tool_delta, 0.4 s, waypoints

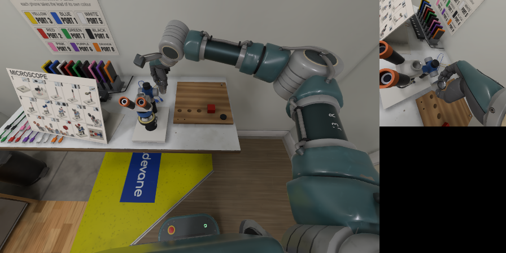R -114 372 475, 1 100 1, -61 -1 79, 24, tips 15 26 124, 24 65 126, 7 65 125, -10 43 56, -22 42 51. Base. Head -6 55. Camera 618, 0 82 58, 100 0 0

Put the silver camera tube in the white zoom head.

R578524465499499492485t501515497i498491497m500494498r500500500l500500500 B500500500
